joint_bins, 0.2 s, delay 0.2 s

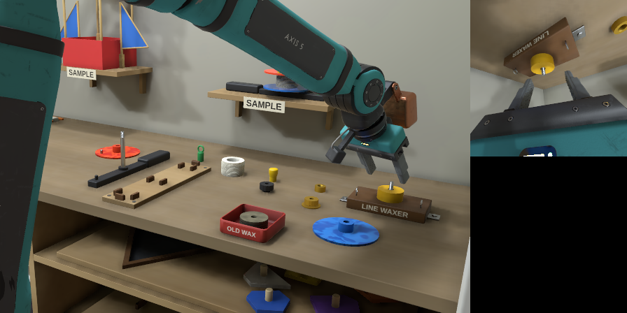R joints 6 7 107 5 27 -8, 835 -75 78, 62 -3 -79, 3 100 -1, 63. Camera -42 -544 370, 67 69 -28, 72 -69 4

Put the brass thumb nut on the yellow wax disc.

122 130 120 124 168 99 123
